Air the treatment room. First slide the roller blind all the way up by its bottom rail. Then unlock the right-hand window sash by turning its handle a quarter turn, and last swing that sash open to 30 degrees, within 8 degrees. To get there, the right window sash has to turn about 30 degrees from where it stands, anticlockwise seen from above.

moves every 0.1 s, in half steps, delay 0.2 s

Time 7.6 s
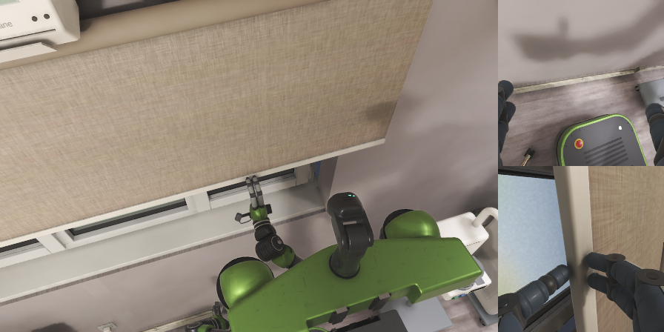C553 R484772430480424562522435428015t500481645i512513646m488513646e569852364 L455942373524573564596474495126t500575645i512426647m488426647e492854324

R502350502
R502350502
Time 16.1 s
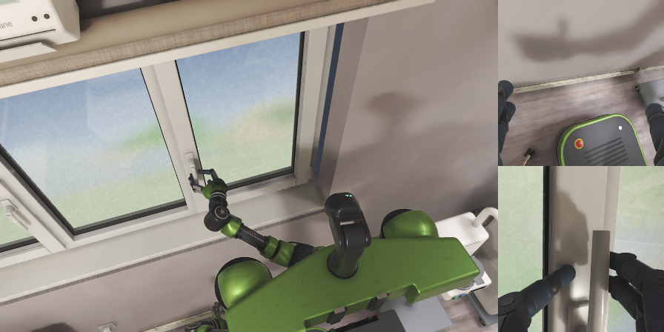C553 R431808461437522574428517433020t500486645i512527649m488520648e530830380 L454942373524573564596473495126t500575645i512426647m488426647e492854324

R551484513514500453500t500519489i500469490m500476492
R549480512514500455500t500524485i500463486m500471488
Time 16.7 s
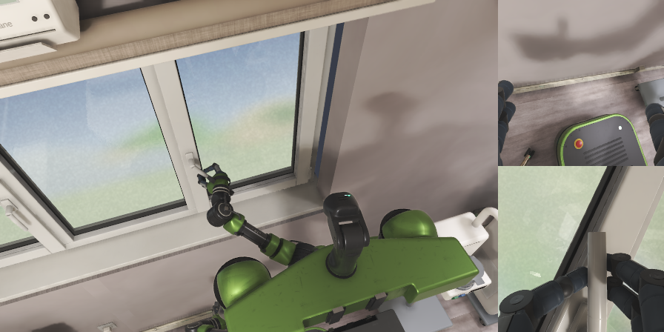C553 R439805464449537578442553438000t500502637i512518646m488510645e531831381 L455942373524573564596473495126t500575645i512426647m488426647e493854324

R536462501516500456500 L504496497
R534460500516500456500t500512493i500477490
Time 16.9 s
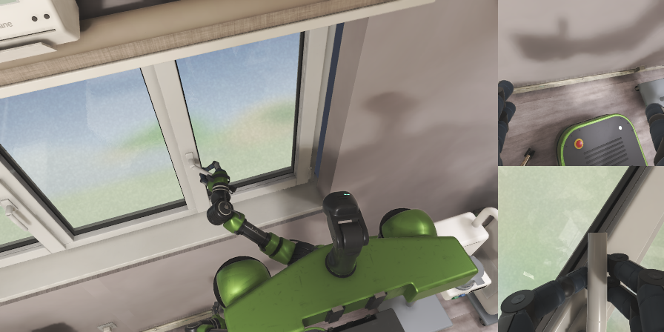C553 R441803465456541580453565441000t500503637i512516646m488508644e531830381 L454942373524573564596473495126t500575645i512426647m488426647e493854324

R530458500514500457500
R528456500515500458500t500511493i500478491m500484493
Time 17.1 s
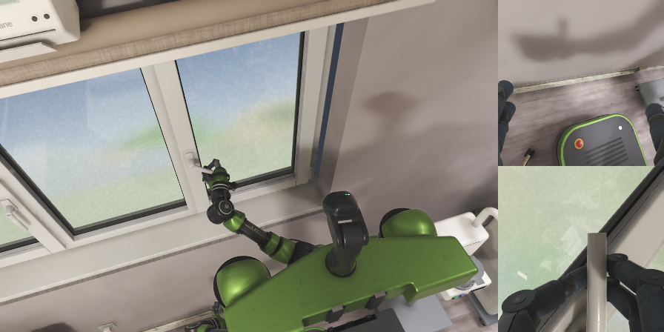C553 R442802466461542582460572443000t500503638i512515646m488508644e531830382 L454942373524573564596473495126t500575645i512426647m488426647e493854324

R527454497516500456500t500510494m500485493
R523452497516500456500t500509495i500479492m500485494
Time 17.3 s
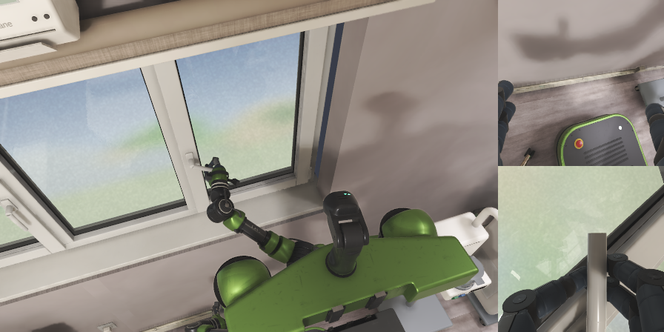C553 R444799466466544583470579446000t500503638i512515646m488508644e530829382 L455942373524573564596473495126t500575645i512426647m488426647e493854324

R521450497514500455500t500508495i500480492m500486494
R517450494514500455500m500487494
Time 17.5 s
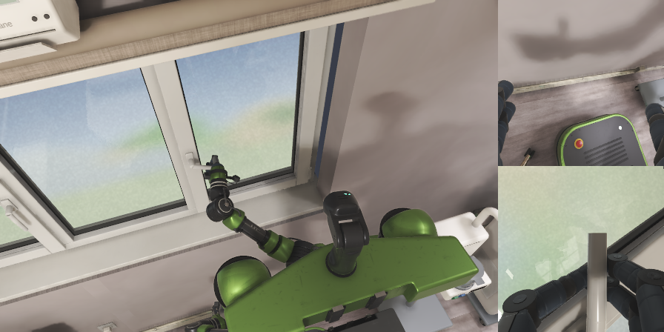C553 R445797466473544585482585450000t500503638i512515646m488508644e529829382 L454942373524573564596473495126t500575645i512426647m488426647e493854324

R513450494515500458500t500506496i500482493m500488495
R509452495515500460500t500505497 L504498499
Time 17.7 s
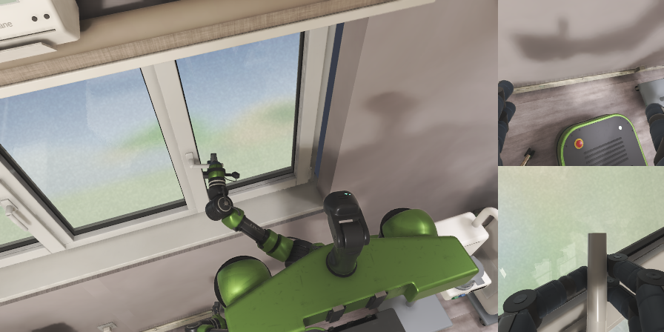C553 R446794467479544587494588454000t500503638i512515646m488508645e528828382 L455942373524573564596473495126t500575645i512426647m488426647e493854324

R507456495512500465500t500504498i500483494m500489496
R505456495510500471500
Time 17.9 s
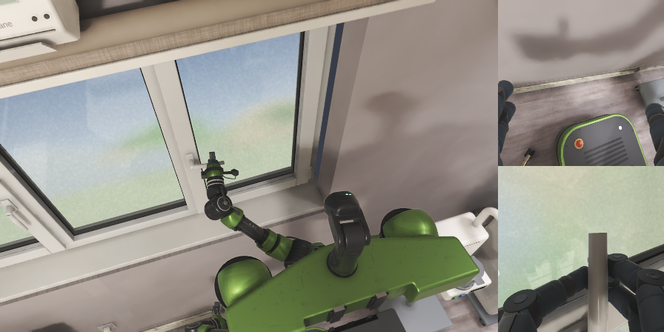C553 R447791466485543589506590458000t500504638i512515646m488508645e527827382 L455942373524573564596473495126t500575645i512426647m488426647e493854324

R505462495506498481500t500503498i500484494
R505470495504498488500m500490495
